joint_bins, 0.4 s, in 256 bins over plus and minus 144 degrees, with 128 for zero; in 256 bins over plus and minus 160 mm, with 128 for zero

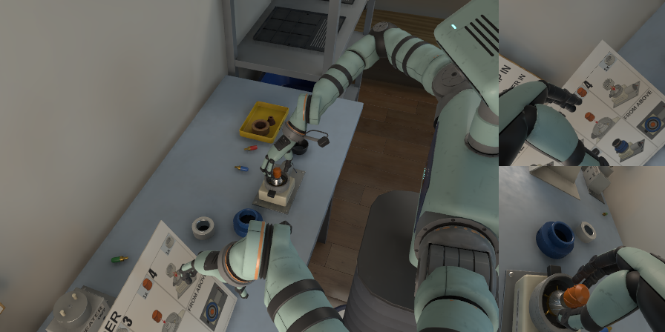R joints 63 66 -77 118 69 -48 42, 430 -145 97, -1 -2 -100, 68 74 -2, 34, tips 13 16 105, 20 62 105, 5 63 105. L joints -7 111 21 132 102 -70 74, 382 325 309, 0 0 -100, -100 0 0, 81, tips 13 10 103, 18 -89 104, 3 -90 105. Torso joints 315. Base. Camera 168 637 990, 28 -63 -73, -93 -37 -4

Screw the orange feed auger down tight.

130 124 129 114 174 120 63 105 127 128 128 128 128 128 128 128 128 128 128 128 128 128 128 128 255 128 128 128 128 128 128 128 128 128 128 128 128 128
